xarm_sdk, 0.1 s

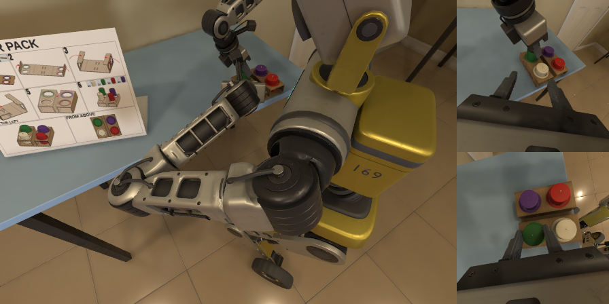R 333 -247 875, -24 -44 -87, -88 47 0, 40. L 271 -114 917, 32 -79 -52, -92 -38 0, 62. Base. Camera 62 370 1336, 28 -50 -82, -88 -47 -2
right.set_servo_cartesian([332.7, -246.8, 875.0, 179.9, -30.0, -117.9])
right.set_gripper_position(311)
left.set_servo_cartesian([271.5, -114.1, 916.9, 179.5, -58.5, -67.1])
left.set_gripper_position(482)
base.move(0.0, 0.0, 0.0)

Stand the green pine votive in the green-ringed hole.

right.set_servo_cartesian([332.7, -246.9, 860.3, 179.9, -29.9, -117.9])
right.set_gripper_position(265)
left.set_servo_cartesian([271.4, -114.1, 917.0, 179.6, -58.4, -67.2])
